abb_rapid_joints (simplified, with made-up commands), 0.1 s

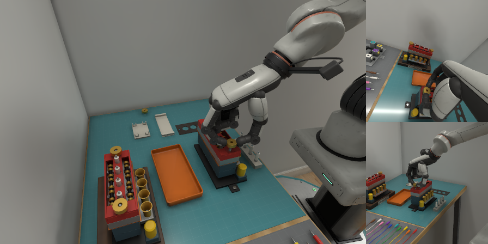R joints -11 -14 128 -21 33 26, 542 108 124, 4 17 -98, 98 -19 0, 9, tips 25 44 154, 26 85 157, 9 64 89, -15 61 79, -31 60 72. Torso joints 415. Base. Camera 713 451 462, -13 -80 -59, -99 15 1
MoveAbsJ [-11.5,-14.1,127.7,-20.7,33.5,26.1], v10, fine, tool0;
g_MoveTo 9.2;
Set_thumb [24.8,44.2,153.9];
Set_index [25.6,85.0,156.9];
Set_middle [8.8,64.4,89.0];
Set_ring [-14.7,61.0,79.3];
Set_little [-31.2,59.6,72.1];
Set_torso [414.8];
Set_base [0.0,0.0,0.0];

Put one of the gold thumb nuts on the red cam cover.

MoveAbsJ [-11.5,-13.8,128.3,-20.8,32.5,26.8], v40, fine, tool0;
g_MoveTo 0.0;
Set_thumb [25.3,51.4,151.3];
Set_index [26.4,78.6,153.3];
Set_ring [-14.6,60.8,79.3];
Set_little [-30.3,59.2,72.5];
Set_base [0.1,0.0,0.0];
